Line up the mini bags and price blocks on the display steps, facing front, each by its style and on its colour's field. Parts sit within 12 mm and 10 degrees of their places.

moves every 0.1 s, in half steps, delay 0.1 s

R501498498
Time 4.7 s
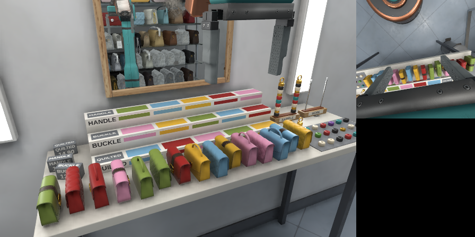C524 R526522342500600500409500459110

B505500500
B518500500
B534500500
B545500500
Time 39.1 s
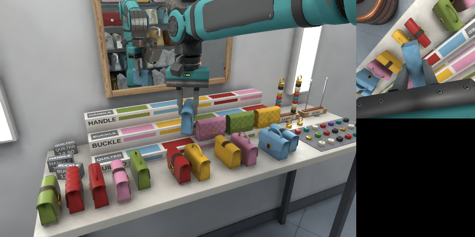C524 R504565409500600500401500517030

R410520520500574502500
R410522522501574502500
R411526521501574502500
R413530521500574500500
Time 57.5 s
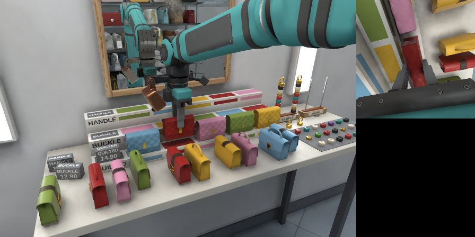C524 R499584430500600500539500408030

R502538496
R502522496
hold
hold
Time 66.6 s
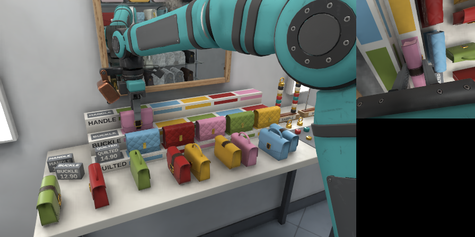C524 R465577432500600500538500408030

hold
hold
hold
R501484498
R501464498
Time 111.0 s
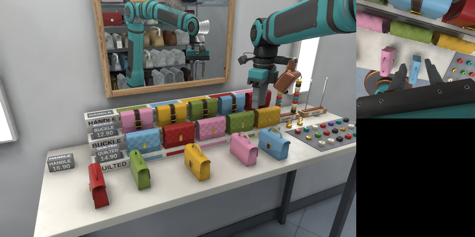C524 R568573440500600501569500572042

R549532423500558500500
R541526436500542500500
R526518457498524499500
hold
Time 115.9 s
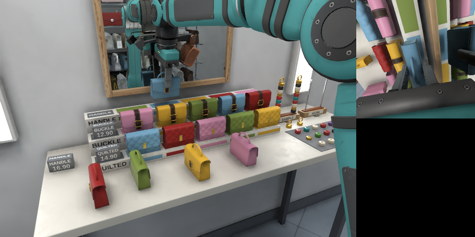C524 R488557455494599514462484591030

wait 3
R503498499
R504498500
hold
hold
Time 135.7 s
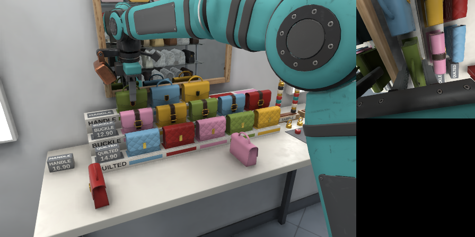C524 R460564445494599514538516409030

hold
hold
hold
R501494498
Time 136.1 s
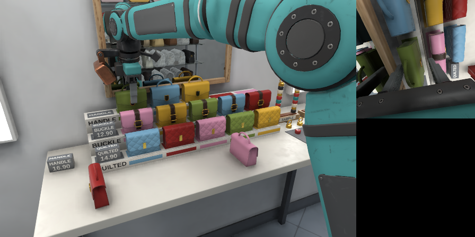C524 R460565445494599514538515409057

R502474494
R504448491500498500500
R506416485
R500398478
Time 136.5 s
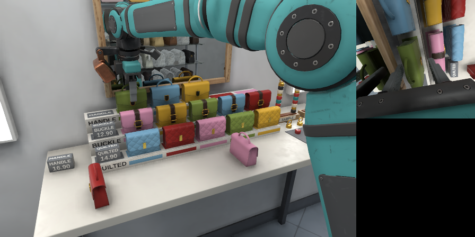C524 R460562444494599514538515409057

R478398465
R451414447498502499500
R417440428494504498500
R392466416493504497500
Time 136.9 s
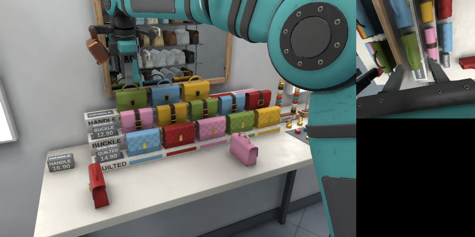C524 R457547440494599514538515409057

R375488410491506496500
R369504408491506496500
R371524408491506496500
R373542411491506496500
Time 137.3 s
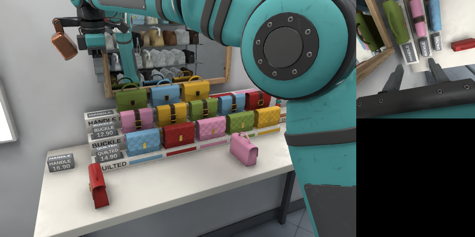C524 R438543426496599510536511407057

R383566418490506498500
R397588426490506498500
R417614441490506499500
R436630453490504499500
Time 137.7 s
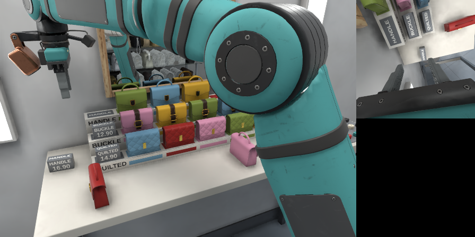C524 R419553413499600505533505406057

R460638468
R477638480496502499500
R491618489
R497592495
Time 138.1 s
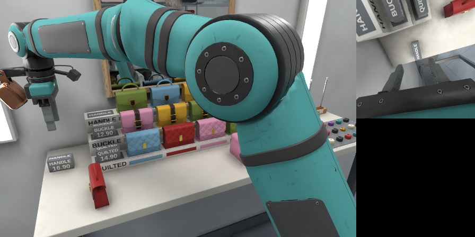C524 R410577407500600501531501405057

R501556498
R503526499499500502500
hold
hold
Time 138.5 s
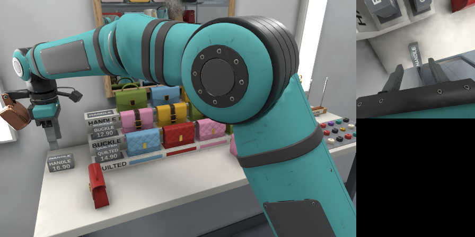C524 R409587406500600501530500405057

hold
R502520501500500500489
R502544501498500499500
R502566501
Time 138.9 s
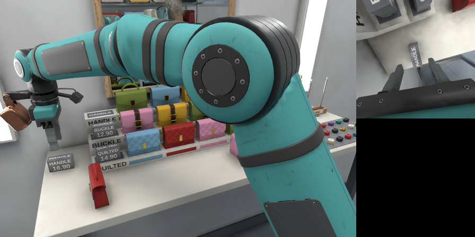C524 R409587406500600500530500405056

R502572501
R503562499
R503548499
hold
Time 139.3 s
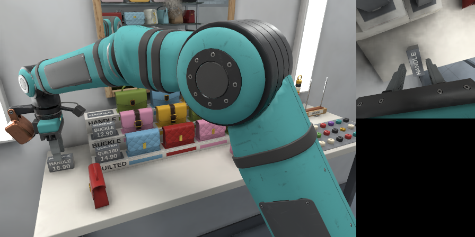C524 R409599407500600499530499405046

R503512499
hold
hold
hold
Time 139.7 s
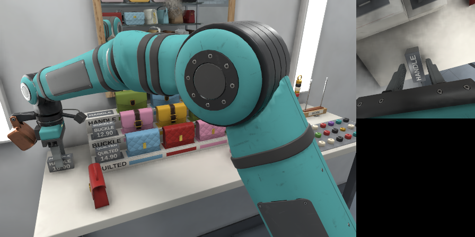C524 R409603406500600499530499405046

R503496499500500500460
R503496499500500500460
R503496499500500500466
hold
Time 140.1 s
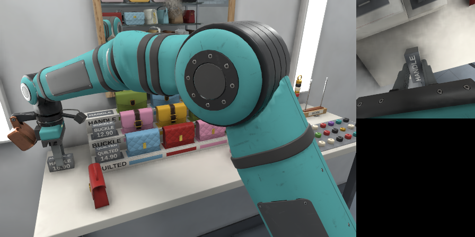C524 R409603406500600499530499405027

R503492499
R503476499
R502452501
R505420504
R508392507
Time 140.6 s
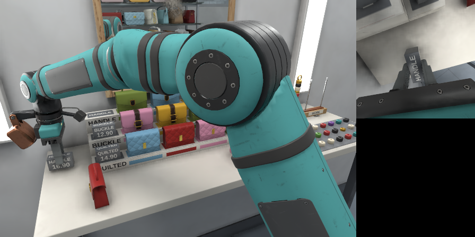C524 R409600406500600499530499405027

R518372516502498501500
R525362527504494501500
R541364543506492502500
R555376558506492502500
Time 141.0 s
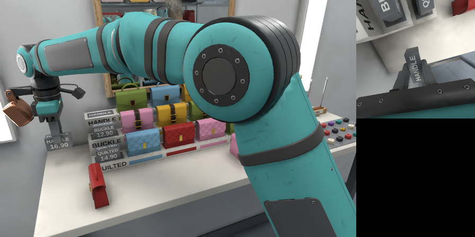C524 R411582409500600500531500405027

R571400577506492502500
R584426592506492502500
R587450598506492502500
R584466594
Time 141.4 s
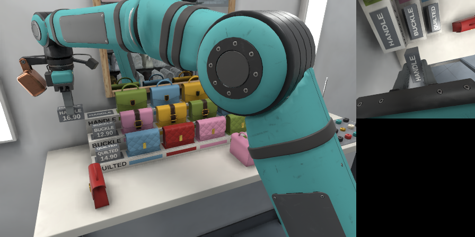C524 R421565420499600503536503407027

R570484577
R554498559502498501500
R533504535
R518502518
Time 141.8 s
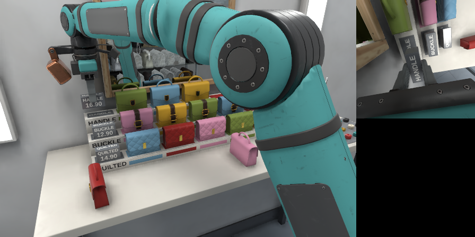C524 R433562434498600505538505408027

hold
hold
hold
R503518499
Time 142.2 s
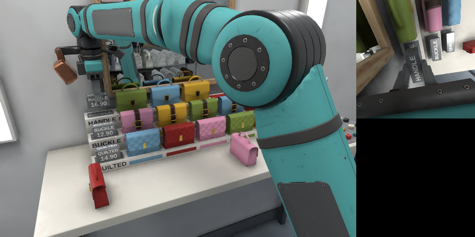C524 R434562436498600505538505408027

R502536501
R502544501
R502538501
R503522499
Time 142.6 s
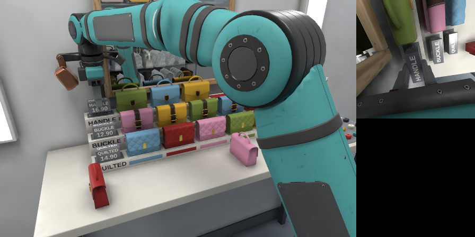C524 R434568436498600505538505408027

hold
hold
hold
R502500501500500500514
hold
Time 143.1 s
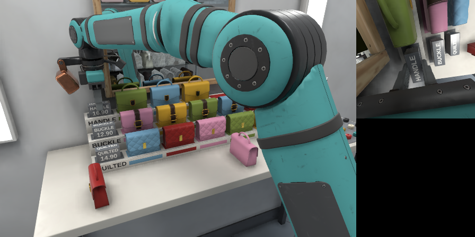C524 R434570436498600505538505408027

hold
R503496499
R503484497
R504462495
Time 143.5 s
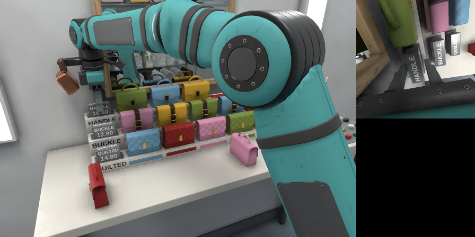C524 R434570436498600505538505408041

R505440493500504500500
R506426492500510500500
R509436478500520500500
R514464454498534499500
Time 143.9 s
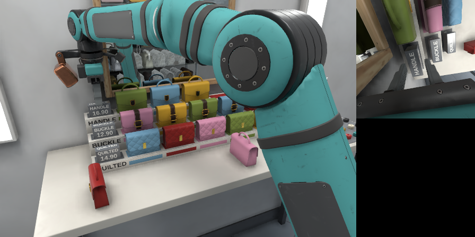C524 R435563435498600505537505407041

R519492430497550501500
R523514413497562501500
R526526405498570500500
R526532401498574500500
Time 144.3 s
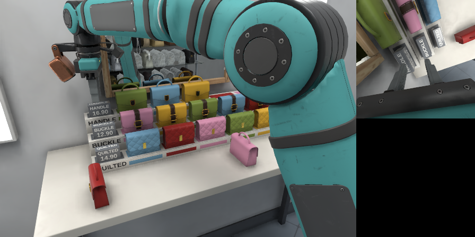C524 R437560426499600504514504401041

R526534399498576500500
R525534398498576500500
R525534398496576501500
R525536399497576503500
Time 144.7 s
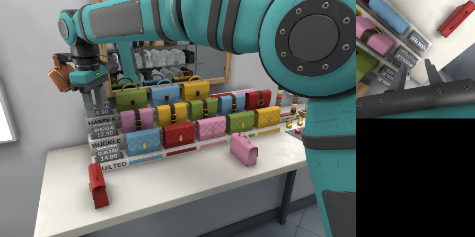C524 R441566411501600503473503404041

R526536399497576503500
R526534400497576504500
R525534398498576501500
R525536400498574501500
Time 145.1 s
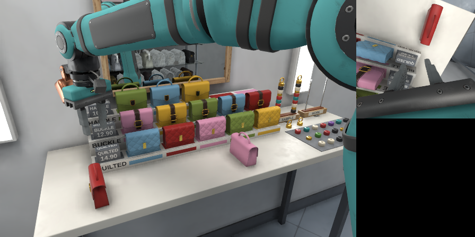C524 R444572395501600501435501424041

R522532405499566501500
R521528417499550502500
R515520439497530501500
R510510464
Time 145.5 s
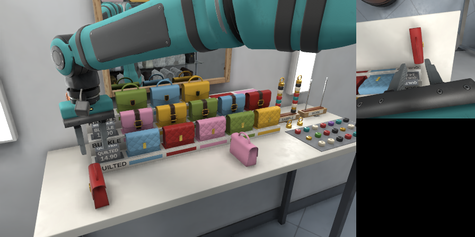C524 R447578379500600501412501453041

R506504483
R503498493500502500500
hold
hold
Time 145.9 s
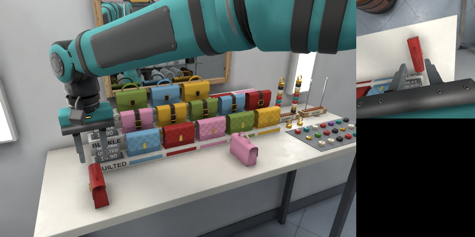C524 R448580375500600500409500458041

hold
R500526500499500502511
R497556501
R497580501
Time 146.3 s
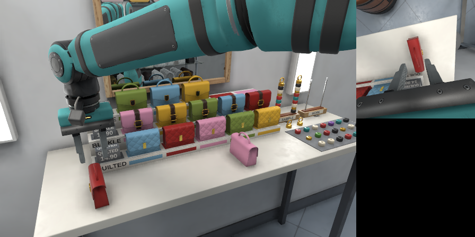C524 R448580375500600500409500459049

R498586499
R501572498
R503554499
R503530499
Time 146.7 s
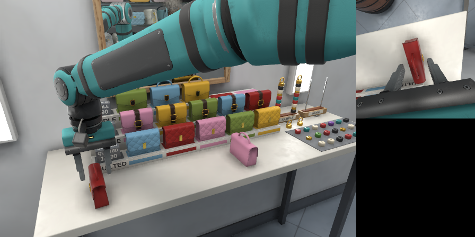C524 R448593375500600500409500459052

hold
hold
hold
R503498499
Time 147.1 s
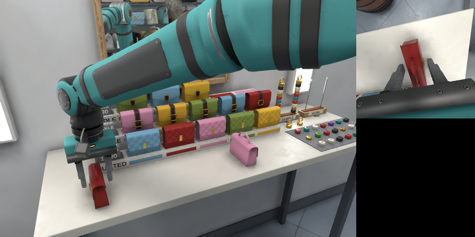C524 R448597375500600500409500459052

hold
R503498499500500500460
R503498499500500500460
R503498499500500500460
hold
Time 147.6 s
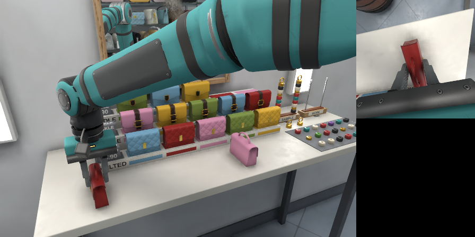C524 R448597375500600500409500459031

R503486499
R504466502
R512436508
R520408518
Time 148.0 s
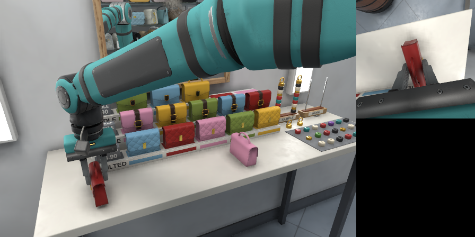C524 R448595375500600500409500459030

R535388534
R552380550
R569384566500496500500
R583394579501488498500
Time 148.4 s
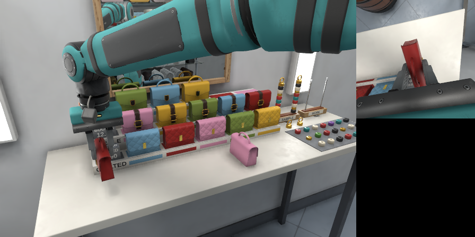C524 R453578381499600500409499459030

R592406588503474497500
R599418594504458495500
R604428600505448496500
R606436604504440493500
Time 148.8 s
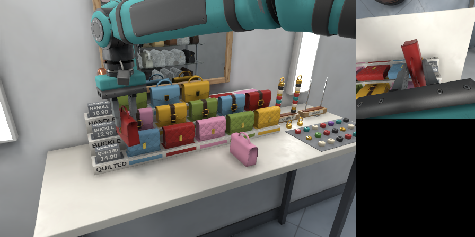C524 R468564395501600501416501445030

R608444607505438493500
R611450607505436494500
R611456610507438496500
R612460610507438496500
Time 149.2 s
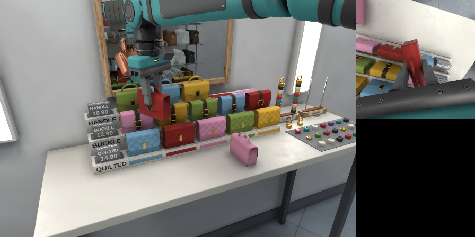C524 R485555412503600503440504420030

R610462611508438497500
R611466610507436496500
R610466610507436497500
R611466609508436497500
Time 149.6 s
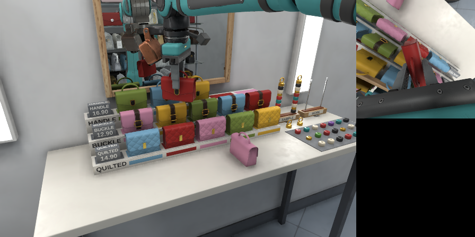C524 R502549430502600508471508405030

R611466610508436498500
R609468610508438499500
R610466610508438499500
R608468610508438500500
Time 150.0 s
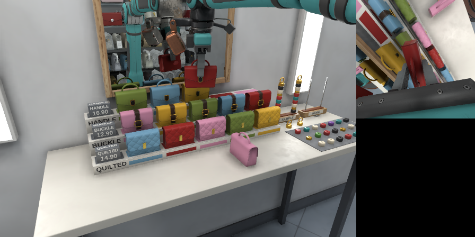C524 R519544448499599512506512401030

R608470609506446501500
R606476608506458501500
R597490601504472499500
R582510589
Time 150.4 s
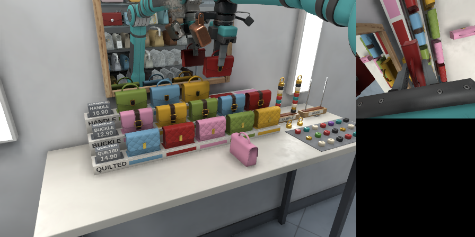C524 R536540466494599514533515407030

R558536567
R532564545
R511580526
R498580514
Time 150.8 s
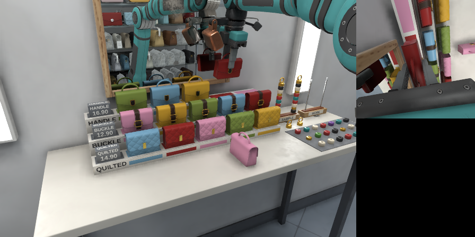C524 R546547477494599514538515409030

R495562507
R497534503
hold
hold
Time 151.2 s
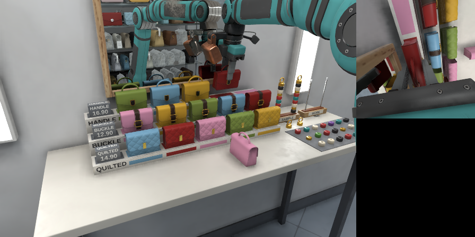C524 R545556479494599515538516409030

hold
R499498497
hold
hold
R497496497
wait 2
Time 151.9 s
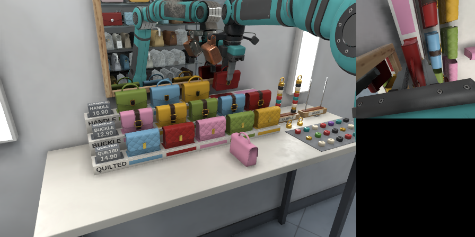C524 R545557479494599515538516409030

R498498495
hold
hold
R499496497
R498500499
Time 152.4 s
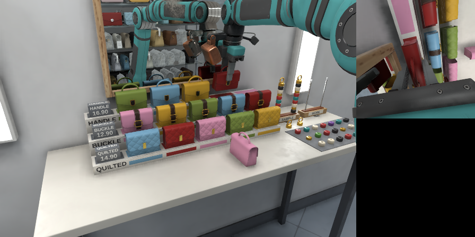C524 R545557478494599515538516409030

R497516503499500502500
R495534507
R494540508
R495536507
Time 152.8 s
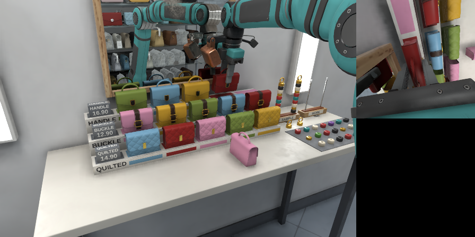C524 R544561480494599514537515409030

hold
R498510499
hold
hold
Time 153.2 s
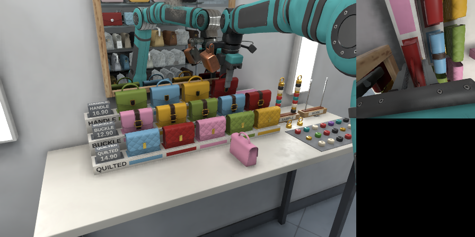C524 R544564480494599514537516409030

hold
R499498497500498500527
hold
hold
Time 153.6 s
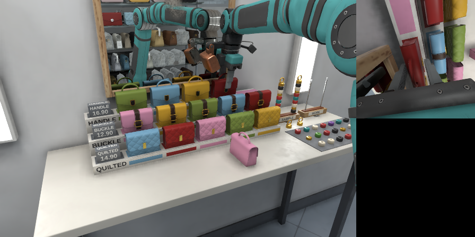C524 R544564480494599514538515409051

hold
R499492497
R502474494500502500500
R504450491500504500500
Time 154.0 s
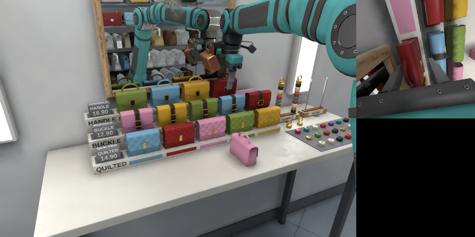C524 R544564480493599514538515409057

R505420487500516500500
R506402481498526499500
R507408471496538499500
R508430458496546499500
